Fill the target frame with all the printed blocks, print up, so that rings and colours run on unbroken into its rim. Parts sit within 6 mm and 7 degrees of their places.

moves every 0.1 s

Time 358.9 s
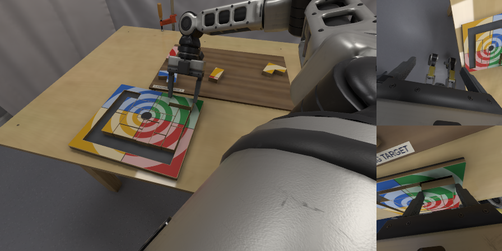C552 R497601355485588454596501471078e564532344 L420538273500600500570500571110e398494205 E454552

R497502498
R499502499
R500504500
R500505500
R501504501
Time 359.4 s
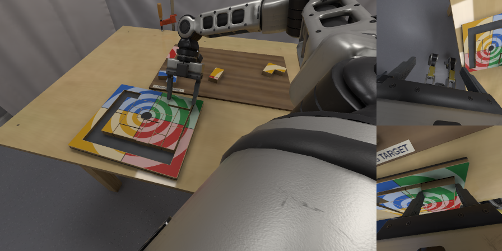C552 R496603354485588454596501471078e563532344 L420538273500600500570500571110e398494205 E454552

R501503501
hold
hold
hold
R500499500500500499513
hold
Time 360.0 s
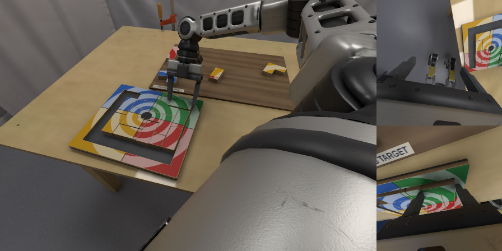C552 R496604355486588454596500471083e562532344 L420538273500600500570500571110e398494205 E454552

hold
hold
R501495500
R501485500
R503482504501504500500
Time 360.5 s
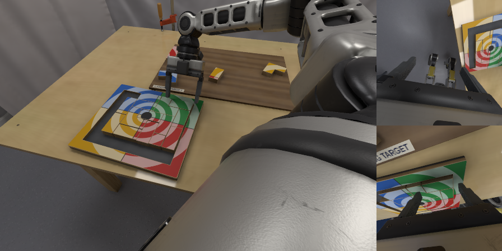C552 R497599355486588454595500470091e563532344 L420538273500600500570500571110e398494205 E454552

R506488511503512499500
R513493521505522497500e520495491
R520494531508533495500
R525495538509540494500
R528497539508541492500
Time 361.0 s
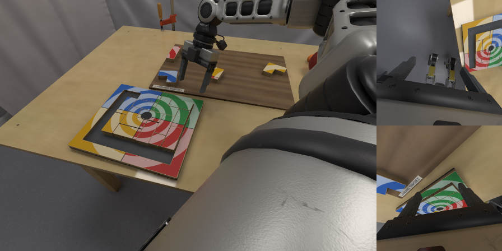C552 R506596369474594477567500425091e575530339 L420538273500600500570500571110e398494205 E454552

R528499540507541490500
R528501539506541489500
R530504538504542489500
R531506537502542488500
R530508535500541488500e488495506
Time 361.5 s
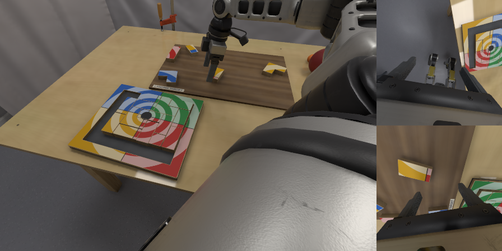C552 R522597390487599500496499400091e578531337 L420538273500600500570500571110e398494205 E454552

R528510533499538488500e482495510
R524509528498532490500e480496510
R518508519498524493500e483497508
R510505511499514496500e490499504
R504502505500506499500
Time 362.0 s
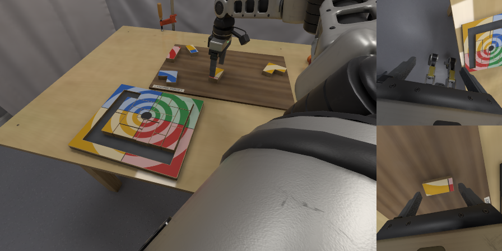C552 R532601401500600500453500412091e570529341 L420538273500600500570500571110e398494205 E454552

hold
hold
hold
R501508500
R501516499
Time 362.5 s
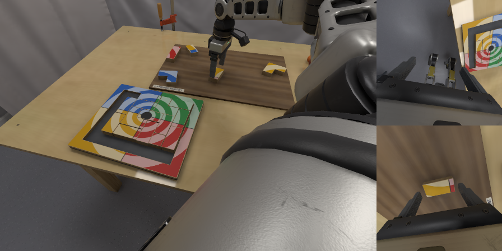C552 R532603401500600500453500412091e569530341 L420538273500600500570500571110e398494205 E454552

R501517499
R500513500
R500507500
hold
hold
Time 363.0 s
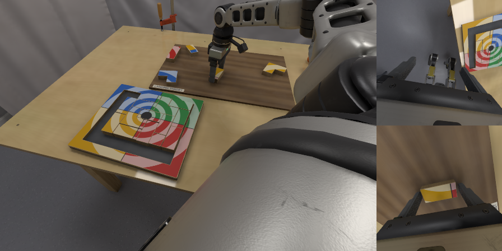C552 R532608400500600500453500412091e568531342 L420538273500600500570500571110e398494205 E454552

R500500500500500500460
R500500500500500500460
R500500500500500500460
R500500500500500499490
R500497500500500500490
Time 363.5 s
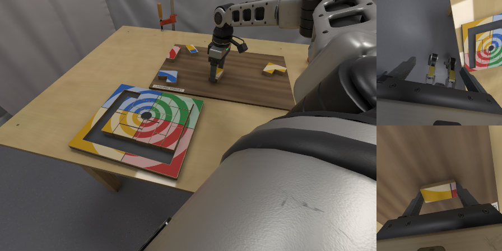C552 R532608401500600500453500412078e568531342 L420538273500600500570500571110e398494205 E454552

R500486500500500500490
R499474498500499500500
R492477491500495500500
R483488481500489500500
R471494469500482500500
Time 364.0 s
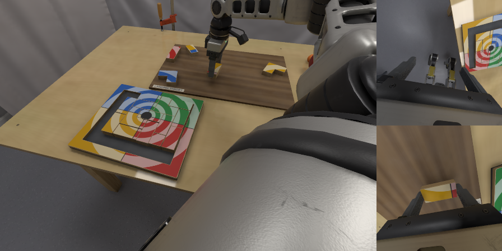C552 R527599395500600501463501407078e572529340 L420538273500600500570500571110e398494205 E454552

R462493459500476500500e503495498
R458493454500473500500e499493500
R457494454499472500500
R457496454499472500500
R457496453499473500500
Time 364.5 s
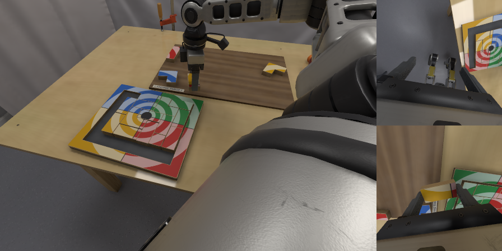C552 R507596373500600501507501400078e570527341 L420538273500600500570500571110e398494205 E454552

R457497453499473500500
R457499454499473500500e473490509
R457501454499473500500
R457501454500473501500
R458503453500473501500
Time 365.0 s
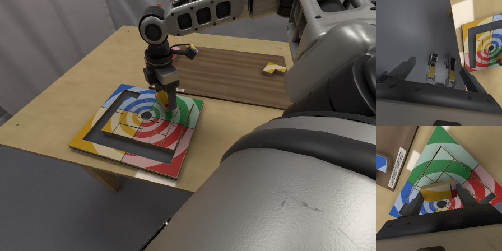C552 R482596346500600500558500419078e554523346 L420538273500600500570500571110e398494205 E454552

R458503454499473500500e453493505
R458505454499473500500
R458506454500473501500
R460507455500474501500
R462506459500476500500e451502492
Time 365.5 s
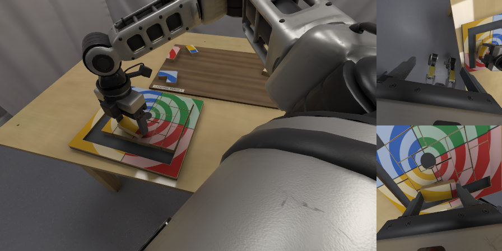C552 R460599322500600500590500456078e527523346 L420538273500600500570500571110e398494205 E454552

R471506469499482500500e461501491
R481504479499488500500
R491502490500494501500
hold
hold
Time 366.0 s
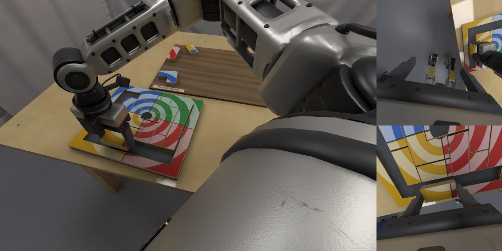C552 R453601314500600500596500471078e515523343 L420539273500600500570500571110e398494205 E454552

hold
hold
R500503501
R501505501
R501508500
R500508500
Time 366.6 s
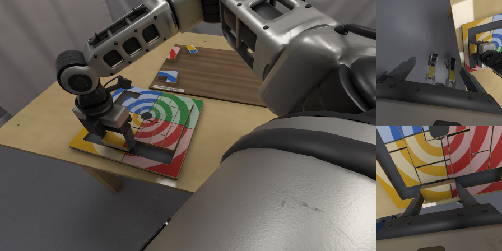C552 R453603314500600500596500471078e515524344 L420539273500600500570500571110e398494205 E454552

R499506502
R499503504
R499502503
R500502501
R500504500
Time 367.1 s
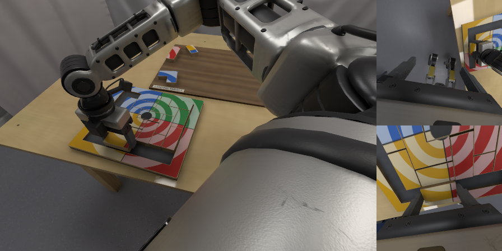C552 R453605316500600500596500471078e515526344 L420539273500600500570500571110e398494205 E454552

R500505500
R501506499
R502505498
R502504498
R500502500
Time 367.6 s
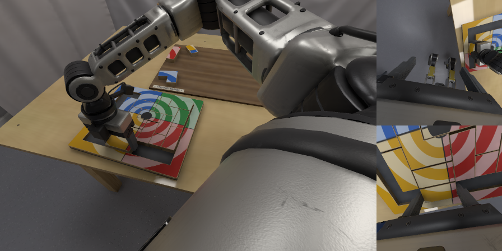C552 R453608315500600500596500471078e515527344 L420539273500600500570500571110e398494205 E454552

R500501500
hold
hold
R500501500500500500513
hold
